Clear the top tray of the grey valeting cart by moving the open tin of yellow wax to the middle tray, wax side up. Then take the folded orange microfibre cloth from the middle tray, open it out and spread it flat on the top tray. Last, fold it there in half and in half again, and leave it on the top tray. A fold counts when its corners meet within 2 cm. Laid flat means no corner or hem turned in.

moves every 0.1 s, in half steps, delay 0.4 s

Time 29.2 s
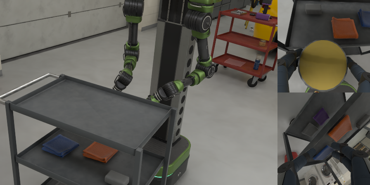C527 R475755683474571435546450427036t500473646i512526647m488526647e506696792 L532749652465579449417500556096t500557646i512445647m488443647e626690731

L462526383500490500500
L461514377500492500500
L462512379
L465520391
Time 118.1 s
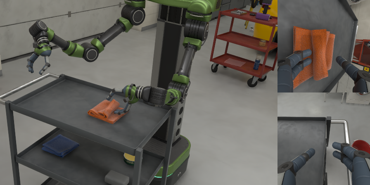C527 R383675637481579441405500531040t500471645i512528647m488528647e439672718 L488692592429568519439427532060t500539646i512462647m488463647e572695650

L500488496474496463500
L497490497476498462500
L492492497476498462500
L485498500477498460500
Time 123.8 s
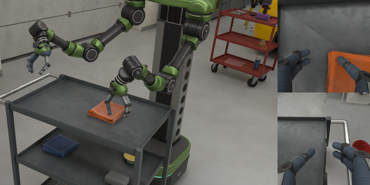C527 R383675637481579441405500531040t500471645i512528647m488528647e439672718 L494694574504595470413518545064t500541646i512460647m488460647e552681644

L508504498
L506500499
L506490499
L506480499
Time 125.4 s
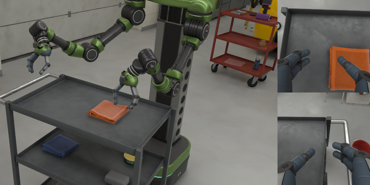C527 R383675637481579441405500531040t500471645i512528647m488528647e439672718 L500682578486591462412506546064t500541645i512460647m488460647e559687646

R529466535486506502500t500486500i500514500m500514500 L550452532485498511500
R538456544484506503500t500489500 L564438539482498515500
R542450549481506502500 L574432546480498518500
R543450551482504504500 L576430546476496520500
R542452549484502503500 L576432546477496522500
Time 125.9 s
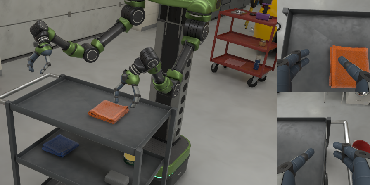C527 R384673638480577440405500532048t500467646i512532647m488532647e440674719 L502680579484590460412505546071t500545646i512457647m488457647e561688646

R539454546486502502500 L571434545479496521500
R531460539487502501500 L559446537483498516500
R524470529 L544460528485500511500
R515484518496500500500 L526478514492500506500
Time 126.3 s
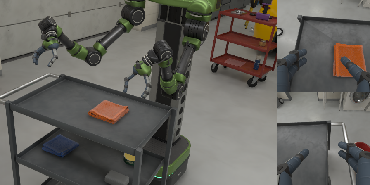C527 R390665646476570433406502535069t500456646i512542647m488542647e444682725 L514668586476583449411501545080t500549646i512452647m488453647e567693650

hold
hold
hold
hold
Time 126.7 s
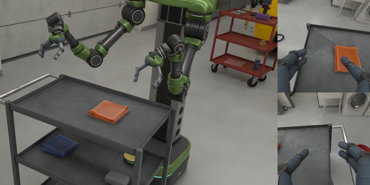C527 R396658653474564428407503536069t500456646i512542647m488542647e445685729 L524658593468573439410497543080t500549646i512452647m488453647e573696652

hold
hold
hold
hold
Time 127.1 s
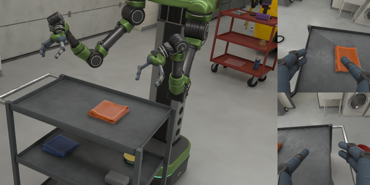C527 R397658654474564427407504536069t500456646i512542647m488542647e446686730 L526657593467572438410496543080t500549646i512452647m488453647e574697652

hold
hold
hold
hold
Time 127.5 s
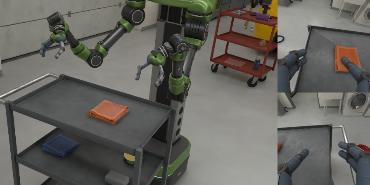C527 R397657654474564427407504536069t500456646i512542647m488542647e446686730 L526657593467572438410496543080t500549646i512452647m488453647e574697652

hold
hold
hold
hold
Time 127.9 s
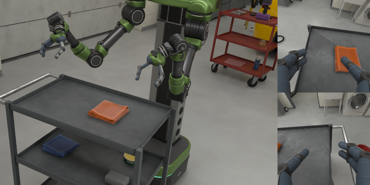C527 R397657654474564427407504536069t500456646i512542647m488542647e446686730 L526657593467572438410496543080t500549646i512452647m488453647e574697652

done
